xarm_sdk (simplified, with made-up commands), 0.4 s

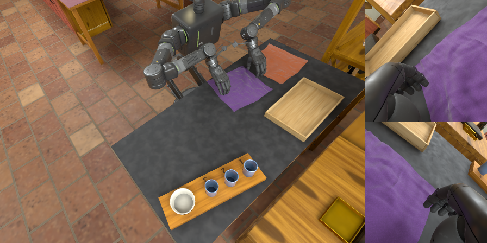R 418 -170 57, 3 0 -100, 100 -7 3, 69, tips 15 5 125, 21 89 126, 4 89 125, -12 90 122, -28 91 108. L 452 56 49, 4 -1 -100, -97 22 -4, 70, tips 15 -4 124, 21 -89 125, 4 -89 125, -13 -90 122, -28 -92 108. Base. Camera 964 -788 892, -50 30 -81, 63 77 -10
right.set_servo_cartesian([417.6, -169.8, 56.5, 178.0, 0.0, 86.0])
right.set_gripper_position(614)
right.move_thumb(15.0, 5.0, 124.6)
right.move_index(21.0, 89.4, 125.7)
right.move_middle(4.1, 89.2, 125.4)
right.move_ring(-12.4, 90.2, 121.7)
right.move_little(-27.5, 91.3, 108.5)
left.set_servo_cartesian([451.6, 55.6, 49.2, -177.8, -0.2, -102.9])
left.set_gripper_position(619)
left.move_thumb(15.0, -4.3, 124.3)
left.move_index(20.7, -89.2, 125.3)
left.move_middle(3.8, -89.3, 124.9)
left.move_ring(-12.5, -89.7, 121.7)
left.move_little(-28.1, -91.6, 108.4)
base.move(0.0, 0.0, 0.0)

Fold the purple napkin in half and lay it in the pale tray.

right.set_servo_cartesian([417.7, -164.5, 20.1, 178.1, 0.0, 85.0])
right.move_thumb(15.1, 4.7, 124.6)
right.move_index(21.0, 88.8, 125.9)
right.move_middle(4.0, 89.7, 125.3)
right.move_ring(-12.5, 90.0, 121.7)
right.move_little(-27.5, 91.4, 108.5)
left.set_servo_cartesian([451.8, 53.8, 18.4, -177.7, -0.2, -102.9])
left.set_gripper_position(620)
left.move_thumb(15.0, -4.8, 124.6)
left.move_index(20.7, -89.4, 125.3)
left.move_middle(3.8, -89.4, 124.9)
left.move_ring(-12.5, -89.0, 121.7)
left.move_little(-27.8, -91.0, 108.2)
